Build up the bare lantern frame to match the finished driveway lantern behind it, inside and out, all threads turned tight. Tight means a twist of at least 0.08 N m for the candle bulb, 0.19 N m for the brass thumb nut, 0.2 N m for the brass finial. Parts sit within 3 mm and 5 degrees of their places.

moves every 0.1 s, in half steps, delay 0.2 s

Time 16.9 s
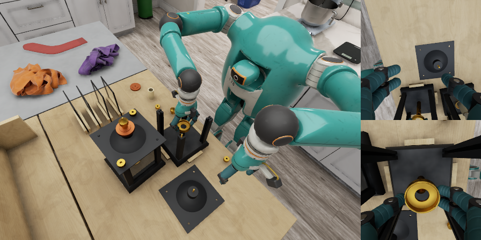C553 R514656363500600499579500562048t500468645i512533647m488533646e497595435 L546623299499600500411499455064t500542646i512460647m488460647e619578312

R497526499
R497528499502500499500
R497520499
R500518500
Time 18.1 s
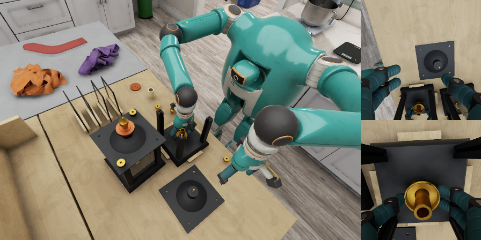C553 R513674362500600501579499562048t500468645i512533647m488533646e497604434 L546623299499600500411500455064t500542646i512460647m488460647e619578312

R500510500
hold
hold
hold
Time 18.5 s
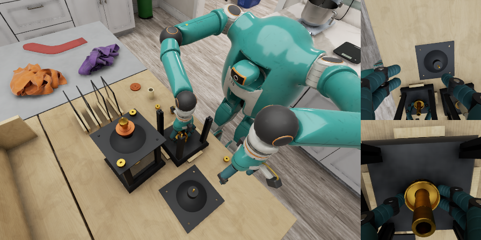C553 R513678362500600501579499562048t500468645i512533647m488533646e497607434 L546623299499600500411499455064t500542646i512460647m488460647e619578312

Rt500506499i500495499m500496499
Rt500501500i500499500m500499500
R500498500t500498500i500501500m500502500
R500494500t500497500i500503500m500503500
R500476500t500496500i500504500m500504500
R500454500t500494500i500505500m500505500
R499426503t500496500i500502500m500502500
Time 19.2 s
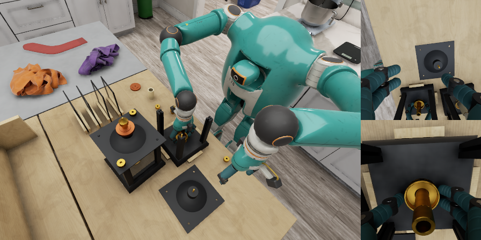C553 R513677362500600501579499562053t500465646i512536647m488536647e497607434 L546623299499600500411500455064t500542646i512460647m488460647e619578312

R497402503i500501500
R494386507
R494382511
R491386516
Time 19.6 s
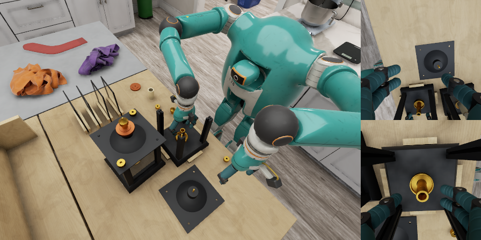C553 R513660363500600500579500562060t500461646i512538647m488539647e497599435 L546623299499600500411499455064t500542646i512460647m488460647e619578312

R486392525
R476404539e493446539
R468424555e484456553
R455460573e472478573
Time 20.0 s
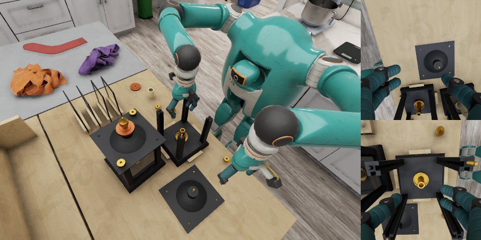C553 R510635367500600500579500562060t500461646i512538647m488539647e496586439 L546623299499600500411500455064t500542646i512460647m488460647e619578312

R446498587
R441524593
R444546594
R447560591
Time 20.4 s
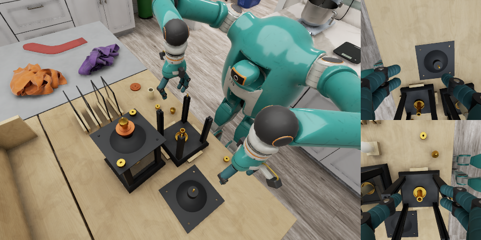C553 R500629384500600500579500562060t500461646i512538647m488539647e491580454 L546623299499600500411499455064t500542646i512460647m488460647e619578312

R447566586500500500500
R447570585
R449572584
R452572582
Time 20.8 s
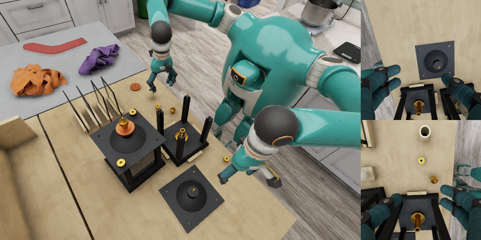C553 R489642404500600500579500562060t500461646i512538647m488539647e486587475 L546623299499600500411499455064t500542646i512460647m488460647e619578312

R452572581
R455566573
R463556561e509510552
R476544539
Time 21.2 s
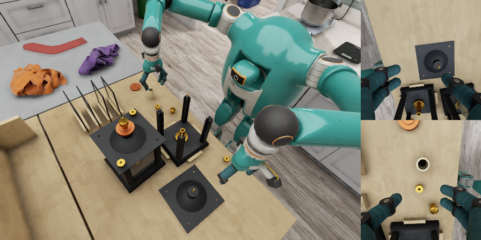C553 R478658421501600500579500562060t500461646i512538647m488539647e486593493 L546623299499600500411499455064t500542646i512460647m488460647e619578312

R488532519
R497520508
R498512501
hold
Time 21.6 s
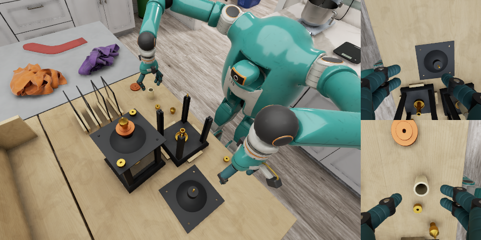C553 R474667429501600500579499562060t500461646i512538647m488539647e487595501 L546623299499600500411499455064t500542646i512460647m488460647e619578312

hold
hold
R503512501t500505500i500495500m500495500
R503528501498502501500
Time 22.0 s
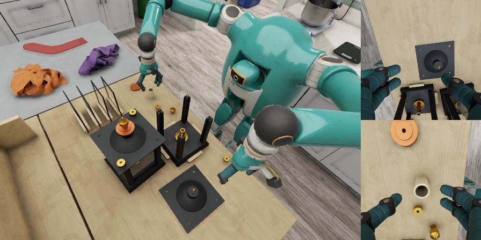C553 R474668429500600500579500562060t500461646i512538647m488539647e487596501 L546623299499600500411499455064t500542646i512460647m488460647e619578312

R501536502t500505500i500495500m500495500
R500532500t500505500i500495500m500495500
R500524500t500505500i500495500m500495500
R500516500t500505500i500495500m500495500
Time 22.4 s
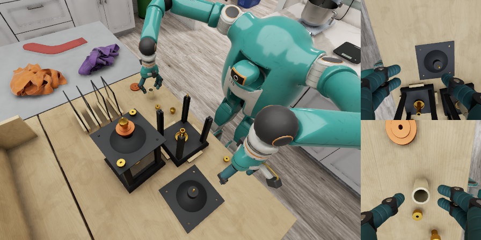C553 R474673429500600499579500561051t500466646i512534647m488534647e487598501 L546623299499600500411500455064t500542646i512460647m488460647e619578312

Rt500506500i500495500m500495500
Rt500506500i500495500m500495500
Rt500506500i500495500m500495500
Rt500506500i500495500m500495500
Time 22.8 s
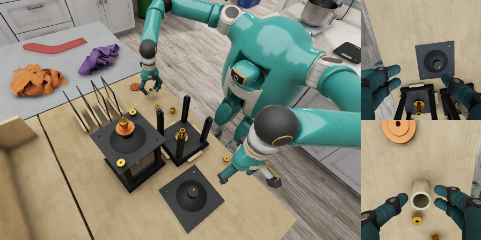C553 R474676429500600499579500561039t500472646i512528647m488528647e486600500 L546623299499600500411499455064t500542646i512460647m488460647e619578312

Rt500506500i500495500m500495500
Rt500506500i500495500m500495500
Rt500506500i500495500m500495500
Rt500501500i500498500m500495500
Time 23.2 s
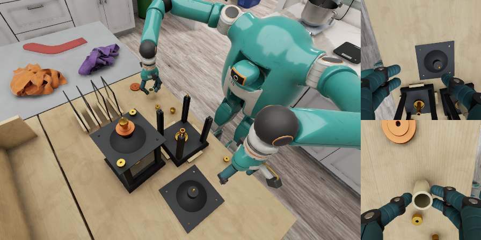C553 R474676429500600499579500561026t500479646i512523647m488523647e486600500 L546623299499600500411499455064t500542646i512460647m488460647e619578312

Rt500504498i500498499m500498499
Rt500508497i500494498m500495498
Rt500512495i500492497m500493497
Ri500491497m500492497
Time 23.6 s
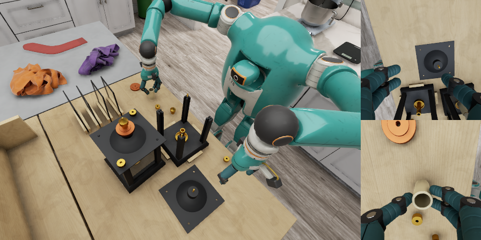C553 R474676429500600499579500561023t500480646i512521647m488521647e487599500 L546623299499600500411499455064t500542646i512460647m488460647e619578312

Rt500511496
R500494500
R499486498m500492498
R502474495
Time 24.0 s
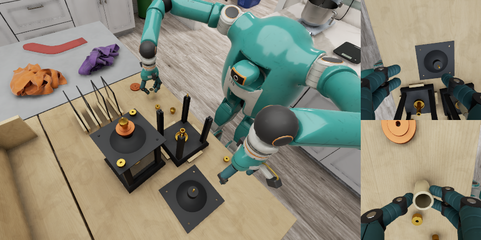C553 R474676429500600499579500561022t500482645i512521646m488521646e487600500 L546623299499600500411499455064t500542646i512460647m488460647e619578312

R506462489
R518450469
R530442450
R541434433e492476441
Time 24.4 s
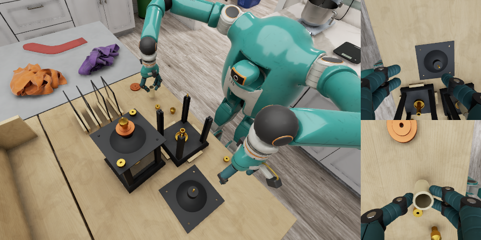C553 R475669427500600499579500561022t500482645i512521646m488521646e487598500 L546623299499600500411499455064t500542646i512460647m488460647e619578312

R545426423e494470429
R545424423
R545428427
R541434433
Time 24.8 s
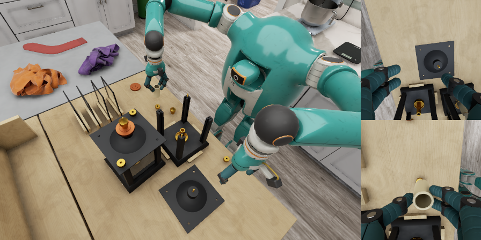C553 R484654412500600499579500561022t500482645i512521646m488521646e485593489 L546622299499600500411499455064t500542646i512460647m488460647e619578313

R537438439
R537442439
R537444439
R538446438
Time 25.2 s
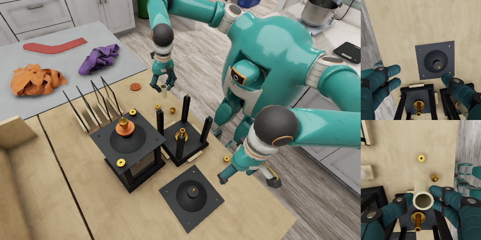C553 R492640398500600500579500561022t500482645i512521646m488521646e486587474 L546623299499600500411500455064t500542646i512460647m488460647e619578313

R540448436
R543466428
R545488423
R547518422
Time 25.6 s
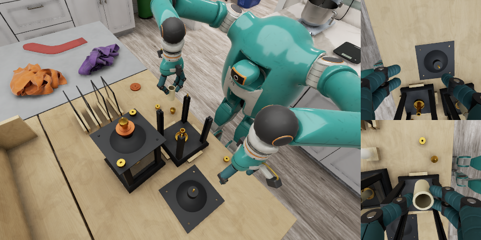C553 R501629384500600500579500561022t500482645i512521646m488521646e489582459 L546623299499600500411499455064t500542646i512460647m488460647e619578313

R545542427500500500500
R537564441
R527572458
R514562475
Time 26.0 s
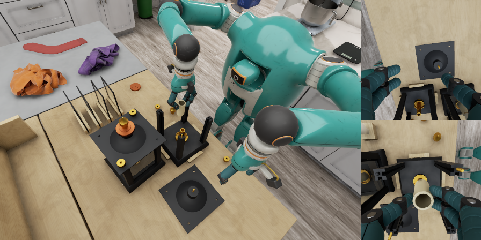C553 R510634368500600500579500561022t500482645i512521646m488521646e496583442 L546623299499600500411500455064t500542646i512460647m488460647e619578313

R508542486
R502524495
R500510500
R500504500
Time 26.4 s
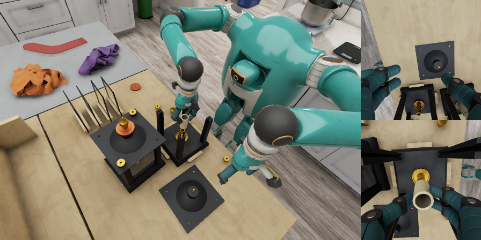C553 R513646363500600500579500561022t500482645i512521646m488521646e498590436 L546623299499600500411499455064t500542646i512460647m488460647e619578313

hold
hold
hold
R497512499501498497500
R495526498
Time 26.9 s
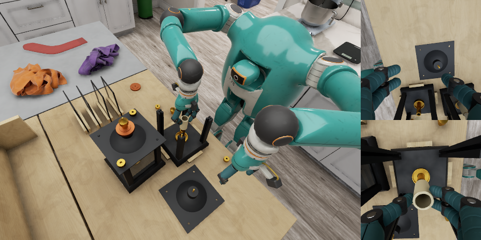C553 R513647363500600500579500561022t500482645i512521646m488521646e498590435 L546623299499600500411499455064t500542646i512460647m488460647e619578313

R497530499501500497500
R499524498
R500524500
R500532500
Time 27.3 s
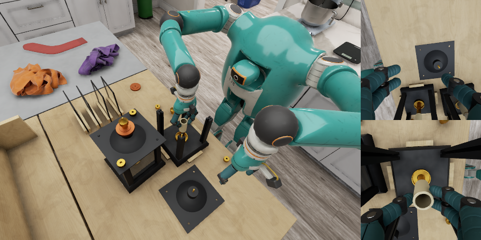C553 R513652362502600501579498561022t500482645i512521646m488521646e497593435 L546623299499600500411500455064t500542646i512460647m488460647e619578313

R500544500
R500550500
R500548500
R500542500
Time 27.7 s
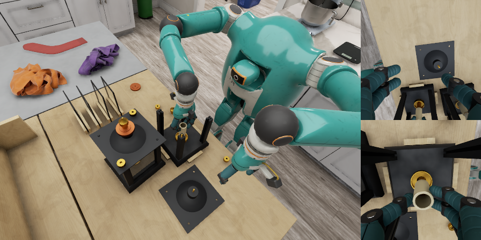C553 R513660362502600501579498561022t500482645i512521646m488521646e497597435 L546623299499600500411499455064t500542646i512460647m488460647e619578313

R500528500
R501514502
hold
hold
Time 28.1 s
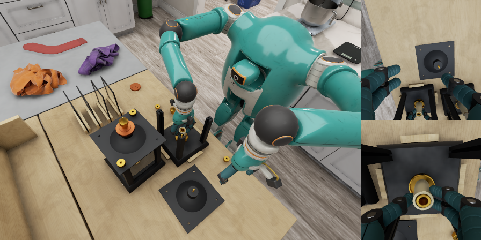C553 R513667362502600501579498561022t500482645i512521646m488521646e497602434 L546623299499600500411499455064t500542646i512460647m488460647e619578313

hold
Rt500505499i500495499m500495499
R500498500t500500501i500499500m500499500
Rt500499500i500502500m500502500
R500494500t500498499i500503500m500503500
R500476500t500497499i500504500m500504500
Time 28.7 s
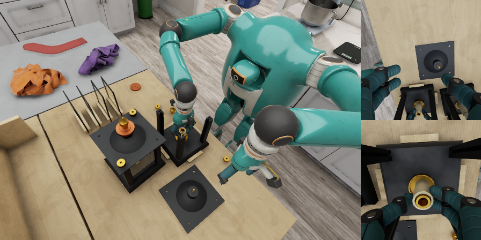C553 R513667362502600501579498561023t500481646i512521647m488521647e497602435 L546623299499600500411499455064t500542646i512460647m488460647e619578313

R498454501t500490500i500508500m500508500
R495426504t500483500i500515500m500515500
R491402510t500479500i500518500m500518500e500440511
R487386518
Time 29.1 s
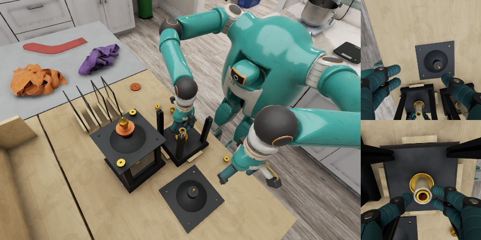C553 R513662362502600500579498561031t500477645i512525647m488525647e497599435 L546623299499600500411499455064t500542646i512460647m488460647e619578313

R480386527
R467398543i500503500
R452412559
R439442577
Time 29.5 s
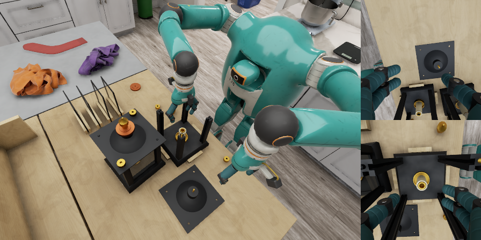C553 R510639366502600500579498561068t500457645i512542647m488542647e496586439 L546623299499600500411499455064t500542646i512460647m488460647e619578312

R432472590
R426488597501500502500
R424492598
R424494598
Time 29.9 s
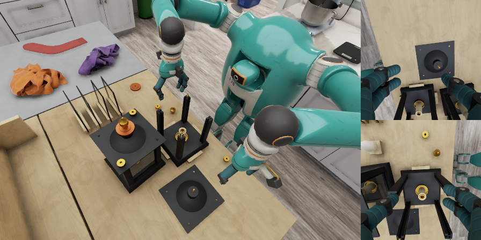C553 R498626382502600500579498561070t500456645i512543647m488543647e491580455 L546623299499600500411500455064t500542646i512460647m488460647e619578312

R425494595
R429496589
R438496579501500502500
R454496560
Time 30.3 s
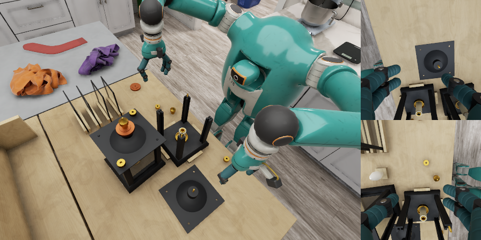C553 R482624403501600500579499561070t500456645i512543647m488543647e487581476 L546623299499600500411499455064t500542646i512460647m488460647e619578312

R470496539
R484500519
R493500509
hold
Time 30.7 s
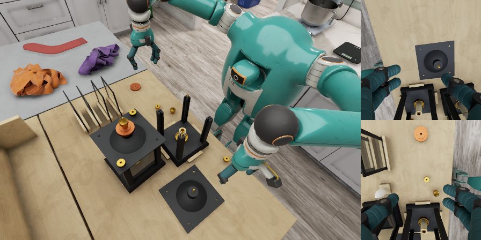C553 R471624417500600500579500562070t500456645i512543647m488543647e487582488 L546623300499600500411499455064t500542646i512460647m488460647e619578312

hold
hold
B501499502
B502494507
B505488515
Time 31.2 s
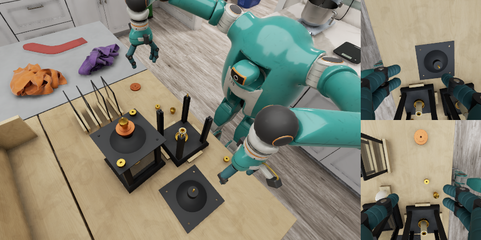C553 R470624418500600500579500562070t500456645i512543647m488543647e488582489 L546623299499600500411499455064t500542646i512460647m488460647e619578312

B508481523
B511476529
B513472535
B514469539
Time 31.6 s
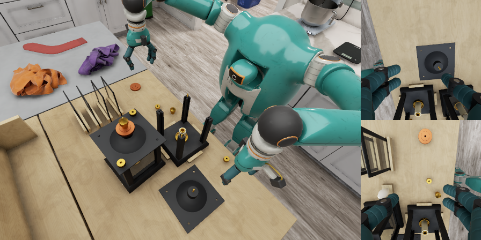C553 R467623415500600500576500565070t500456645i512543647m488543647e481582486 L548623299499600500413499451064t500542646i512460647m488460647e620578315

B515466542
B515466543
B515467542
B515468540
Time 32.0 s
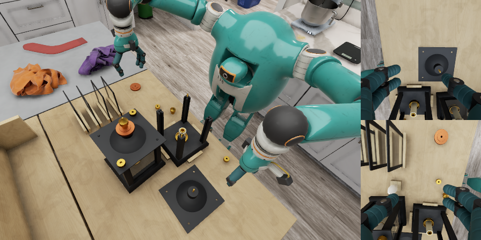C553 R458623405500600500568500573070t500456645i512543647m488543647e463582477 L551623300499600500419499441064t500542646i512460647m488460647e620578324

B513471536
B511475531
B509480526
B507485519
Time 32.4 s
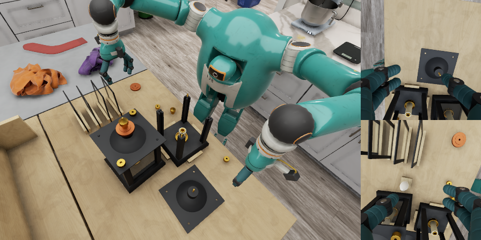C553 R448624394500600500559500581070t500456645i512543647m488543647e446582466 L554623301499600500427499432064t500542646i512460647m488460647e620578333

B504491511
hold
hold
hold
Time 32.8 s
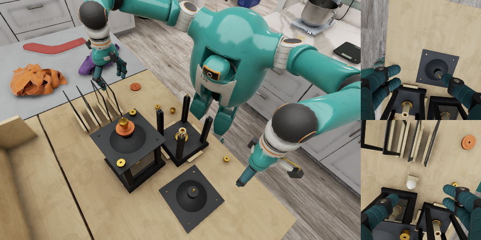C553 R444624388500600500554500584070t500456645i512543647m488543647e438582460 L555623301499600500431500428064t500542646i512460647m488460647e620578337

hold
hold
R501514487500492500500t500503500i500498500m500498500
R507528474500482500500t500505500i500495500m500495500
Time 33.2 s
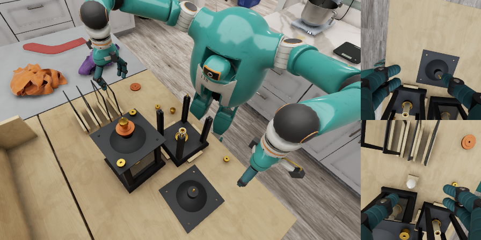C553 R445623388500600500554500584070t500456645i512543647m488543647e438582460 L556623301499600500431499428064t500542646i512460647m488460647e620578337

R513550456500472500500t500501500i500500499m500499500
R514570447500466500500t500504500i500497500m500497500
R513588450500466500500t500502500i500498500m500498500
R510596458500472500500t500504500i500496500m500497500
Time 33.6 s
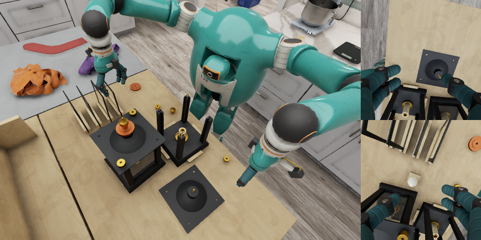C553 R446629383500600500543500590064t500459645i512540647m488540647e438585455 L556623301499600500431499428064t500542646i512460647m488460647e620578337

R506592472498480501500t500501500i500498500m500499500
R505582485498488501500
R502558493t500499500
R501536497
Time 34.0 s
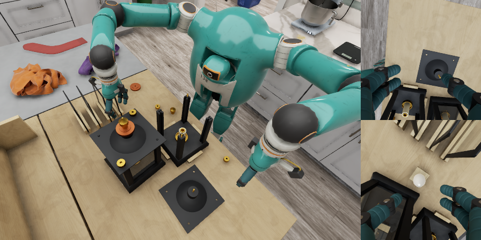C553 R448649373500600501524499597059t500462645i512538647m488538647e439594447 L556623301499600500431500428064t500542646i512460647m488460647e620578337

R500520500
R500510500
hold
hold
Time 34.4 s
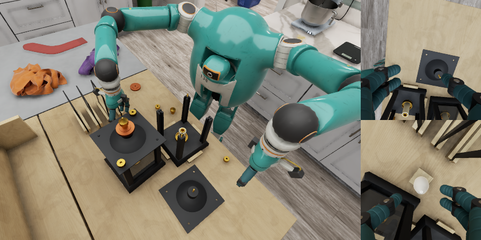C553 R449658372500600500522500598060t500461645i512538647m488538647e439598446 L556623301499600500431499428064t500542646i512460647m488460647e620578337

L500500500
hold
R501502502t500504500i500496500m500496500
R501516502t500505500i500495500m500495500
R500530500t500505500i500495500m500495500
R500540500t500505500i500495500m500495500
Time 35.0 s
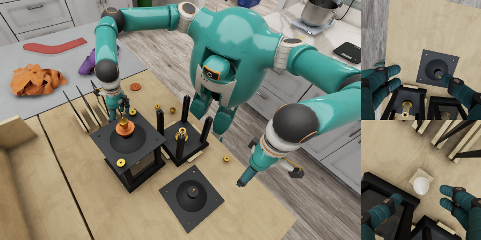C553 R449659373500600500522500598057t500463645i512536647m488537647e439599446 L556623301499600500431499428064t500542646i512460647m488460647e620578337

R500542500t500505500i500495500m500495500
R501542502t500505500i500495500m500495500
R500536500t500505500i500495500m500494500
R500526500t500505500i500495500m500494500
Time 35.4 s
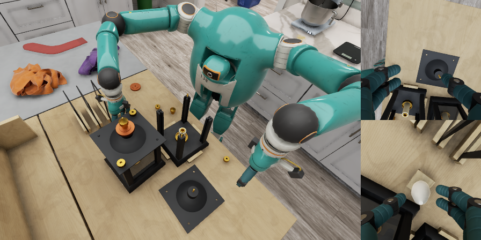C553 R449668373500600500522500598045t500469645i512531647m488531647e438602446 L556623301499600500431500428064t500542646i512460647m488460647e620578337

R500516500t500505500i500495500m500494500
Rt500505500i500495500m500494500
Rt500505500i500495500m500494500
Rt500505500i500495500m500494500
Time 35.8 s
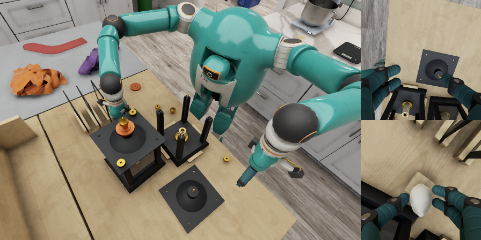C553 R449673373500600500522500598033t500474645i512525647m488525647e439605446 L556623301499600500431499428064t500542646i512460647m488460647e620578337

Rt500499500i500495500m500499500
Rt500503499i500498499m500497499
Rt500508497i500495498m500494497
Rt500513496i500494498m500491497
Rt500510497i500495498m500493498
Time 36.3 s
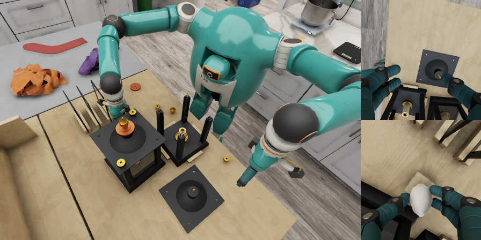C553 R449673373500600500522500598029t500475646i512521647m488522647e439605446 L556623301499600500431499428064t500542646i512460647m488460647e620578337

hold
R500494500
R500486500
R500476500
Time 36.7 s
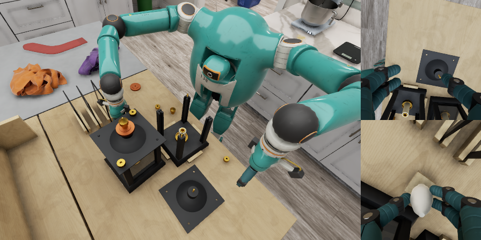C553 R449673373500600500522500598027t500477645i512522646m488521647e438605446 L556623301499600500431499428064t500542646i512460647m488460647e620578337

R502466499
R502456499
R500446500t500510497i500494498
R503422501500496500500i500493498m500492498e503456501
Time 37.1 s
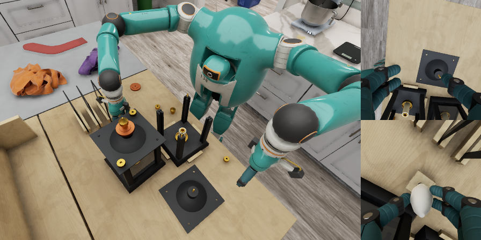C553 R449668373500600500522500598027t500477645i512522646m488521647e438603446 L556623301499600500431499428064t500542646i512460647m488460647e620578337

R508398503500488500500
R518382508500472500500
R531384514502454499500
R546400519502428499500
